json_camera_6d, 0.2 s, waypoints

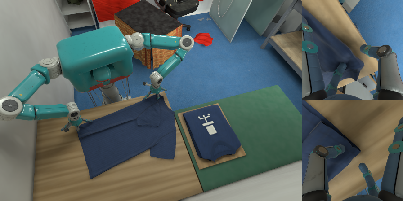R -503 175 1160, -21 56 80, -44 -78 44, 42, tips 0 -28 123, 93 0 111, 0 27 123, -95 0 110. L 31 -43 1303, -2 49 87, -43 -79 44, 42, tips 0 28 123, 92 0 112, 0 -27 123, -93 0 112. Base. Camera 1132, 0 -50 -86
{"right": {"position": [-0.503, 0.175, 1.160], "rotation": [-0.875, 0.258, -0.410, -0.437, -0.784, 0.440], "gripper": 0.042, "thumb": [0.000, -0.028, 0.123], "index": [0.093, 0.000, 0.111], "middle": [0.000, 0.027, 0.123], "ring": [-0.095, 0.000, 0.110]}, "left": {"position": [0.031, -0.043, 1.303], "rotation": [-0.904, 0.364, -0.224, -0.427, -0.790, 0.441], "gripper": 0.042, "thumb": [0.000, 0.028, 0.123], "index": [0.092, 0.000, 0.112], "middle": [0.000, -0.027, 0.123], "ring": [-0.093, 0.000, 0.112]}, "base": [0.000, 0.000, 0.000]}

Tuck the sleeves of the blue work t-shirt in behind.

{"right": {"position": [-0.504, 0.173, 1.161], "rotation": [-0.873, 0.263, -0.410, -0.437, -0.794, 0.422], "gripper": 0.040, "thumb": [0.000, -0.027, 0.123], "index": [0.096, 0.000, 0.108], "middle": [0.000, 0.027, 0.122], "ring": [-0.096, 0.000, 0.109]}, "left": {"position": [0.030, -0.046, 1.303], "rotation": [-0.904, 0.365, -0.222, -0.427, -0.799, 0.423], "gripper": 0.040, "thumb": [0.000, 0.027, 0.123], "index": [0.097, 0.000, 0.107], "middle": [0.000, -0.027, 0.123], "ring": [-0.096, 0.000, 0.109]}, "base": [0.000, 0.000, 0.001]}
